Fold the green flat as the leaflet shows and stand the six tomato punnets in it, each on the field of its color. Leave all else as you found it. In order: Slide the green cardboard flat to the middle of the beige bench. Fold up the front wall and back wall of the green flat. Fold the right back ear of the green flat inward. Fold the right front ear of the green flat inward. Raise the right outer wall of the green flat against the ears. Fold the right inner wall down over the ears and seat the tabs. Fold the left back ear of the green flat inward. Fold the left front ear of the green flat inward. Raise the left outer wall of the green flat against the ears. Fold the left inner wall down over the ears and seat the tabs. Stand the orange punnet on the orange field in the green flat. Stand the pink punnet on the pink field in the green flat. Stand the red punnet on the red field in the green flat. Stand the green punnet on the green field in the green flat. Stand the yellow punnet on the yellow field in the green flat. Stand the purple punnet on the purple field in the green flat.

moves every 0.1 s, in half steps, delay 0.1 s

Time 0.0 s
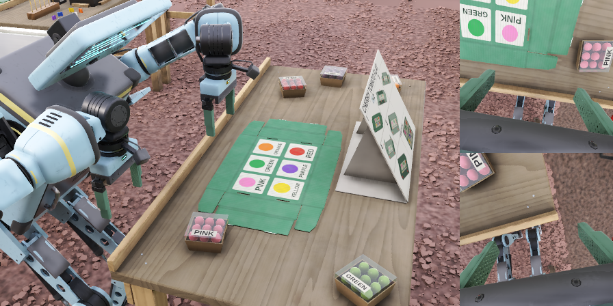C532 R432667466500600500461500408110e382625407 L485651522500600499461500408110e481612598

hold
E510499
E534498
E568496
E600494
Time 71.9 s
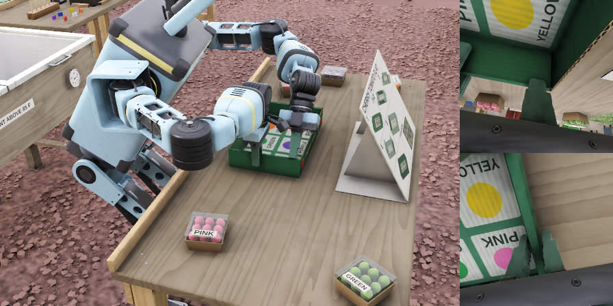C532 R509704556500600499468499405017e470647489 L534694547480579443594499466000e529642653

L515474511
L504480507
L498496502502500500500
hold
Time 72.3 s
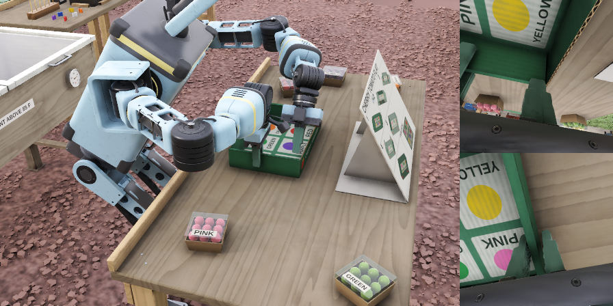C532 R509704556500600499468500405017e470647489 L537691549481582446594500466000e529639653

hold
L500500502
hold
L498498500
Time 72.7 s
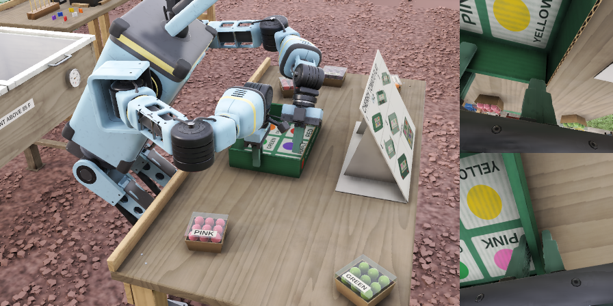C532 R509705556500600499468500405017e470647489 L537691549481582447594500465000e529639653

L496498501
hold
hold
L500500500
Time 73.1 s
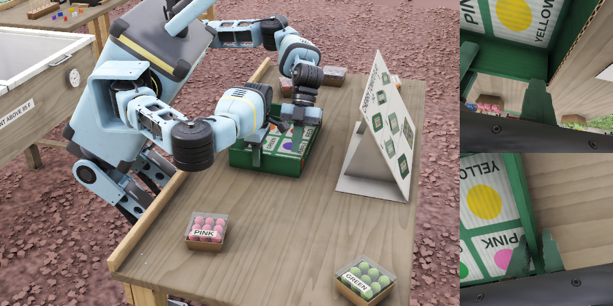C532 R509705556500600499468500405017e470647489 L536691549481583447594500465000e529639654

hold
R498494500500500500517 L503496505502502500500
R490456502 L520476532506510492500
R484418502500504500500 L537458563509516484510
R478420483500516500500e472458486 L546466586512520479500e507460550
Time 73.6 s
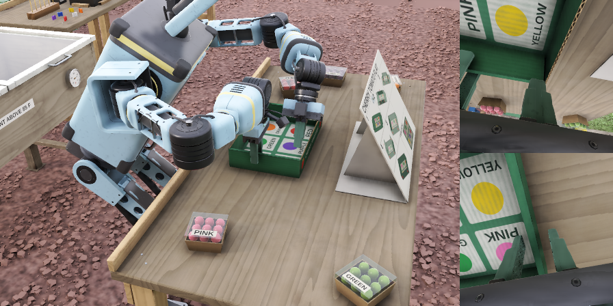C532 R508698556500600500467500406034e469645489 L539687554482585450592497461000e529637655

R476444456500528502514 L548488594514522480524e507472556
R474468438500536502500 L548500594512522481500e509482555
R472484431500538500515 L551502595512522481516
R470494431500536500500 L551500597514522480500
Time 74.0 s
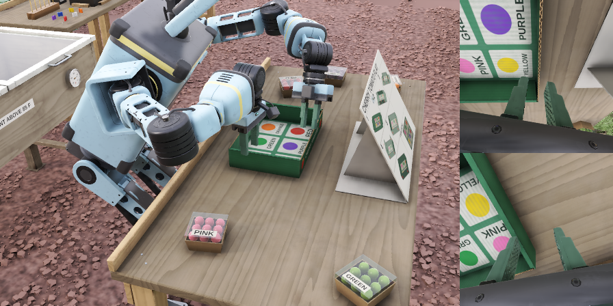C532 R503687546500600500447500415054e460639484 L550684575488591461583487446030e531630668

R469498429500536500515 L549500596514522480516
R469502427500538500500 L551502595514522478500
R469502427500538500515 L552502595514522480516
R469502429500536500500 L552500595514520480500e495488550
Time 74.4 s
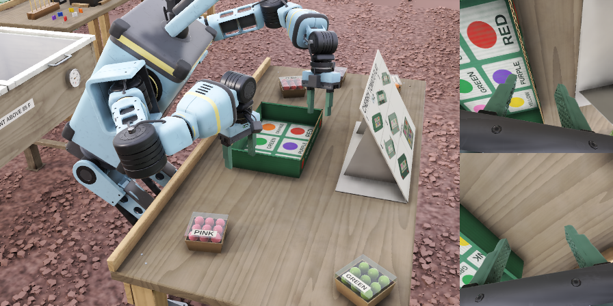C532 R496686530500600500425500434083e442642477 L561684596498596471570481431060e532628681

R469502429498536500515 L554500592512520481517e492488553
R469502429498536502500 L557502589512522481500e492492547
R469502429500538502500 L559502589514522480516
R469502429500538500500 L563500588514520478500
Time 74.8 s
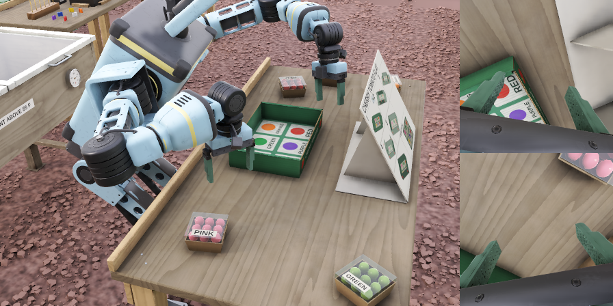C532 R489687514500600500410500457105e426645474 L574685616508598480555479419091e530627692

R469500429500536500500 L563502586514520478507
R469500429500536500500 L567502585514522480500
R469504429498536500500 L569502585512522481500
R469510429498536500500 L570502582512520479500
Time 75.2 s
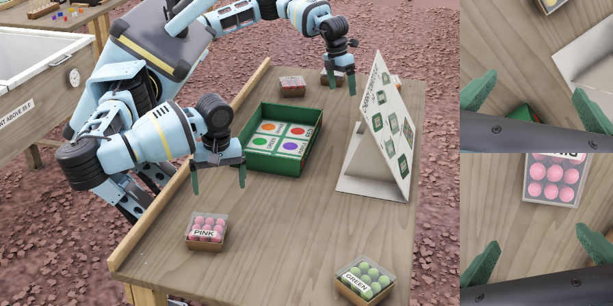C532 R482687498500600500401500484105e411647475 L588685635521597488538480409105e529627702

R472516433500536500500 L572502580514520478500e492504527
R477534444500538500500e461514509 L572502580514522478500e493504524
R481548455498534500500 L574500580512522479500e497512521
R490532476500520500500 L572502580512520481500e496514519
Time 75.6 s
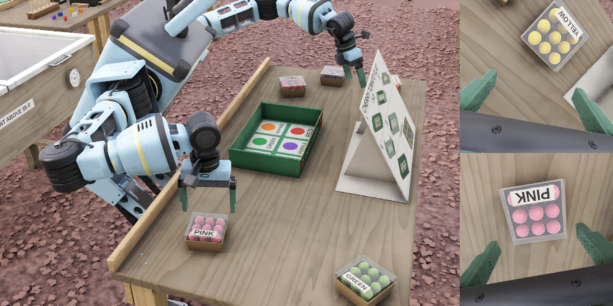C532 R477693485500600500401500512105e401649477 L604685653534594492519485403105e527629708

L572502580514520480500
L572506580514522478500
R500500502498500500500 L572512580512522479500
L564530572512522479500
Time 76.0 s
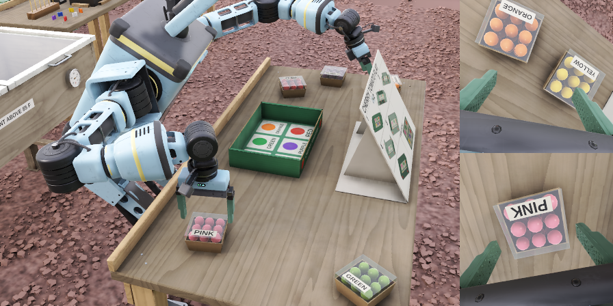C532 R476695483500600500402500518105e399650478 L620686671547588494502493400105e527633712

R500500500 L552544558512520481500
L530532534508512488500
L510510510
L500500498
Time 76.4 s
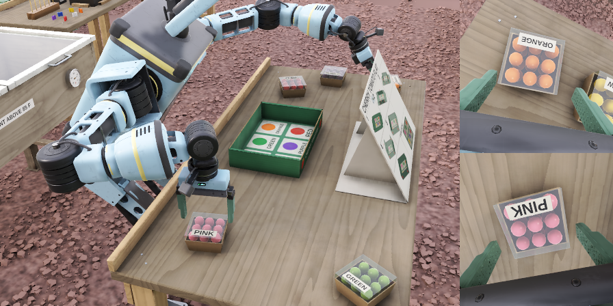C532 R476695483500600500402500518105e399650478 L629693682556583494489500401105e527640714

hold
hold
hold
R498500502
R497498503 L500500498
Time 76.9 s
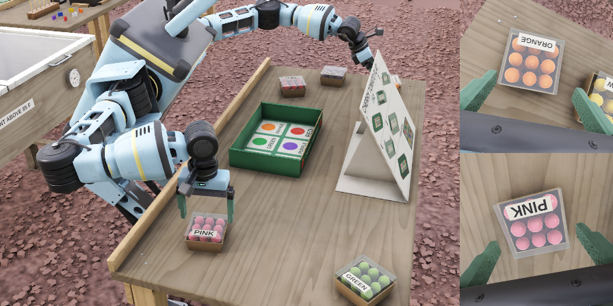C532 R476695483500600500402500518105e399650478 L629693682556583494490500401105e527640714

R498498502
L500500498
hold
hold
L512498509
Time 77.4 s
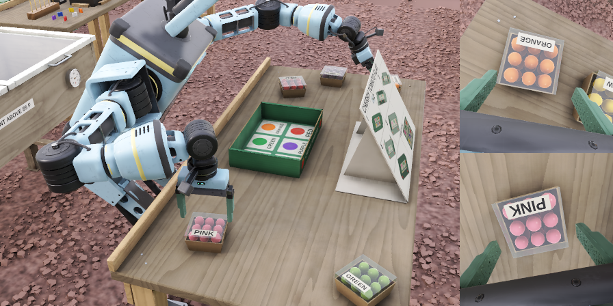C532 R476695483500600500402500518105e398650478 L629693681556583494490500401105e527640714

L524500517
R500500500 L527520512500498500500
L527538502500498498495
L531540499
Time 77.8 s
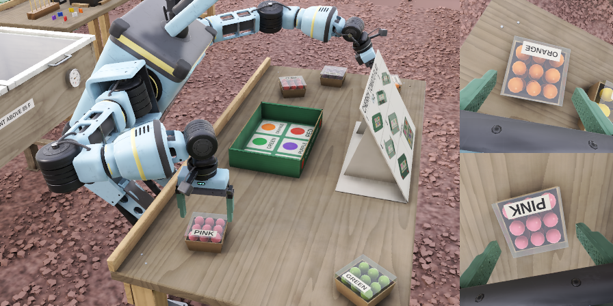C532 R475695483500600500402500518105e399650478 L634695684556583494490500400105e529642710

L532530497
L522516497
hold
L500500502
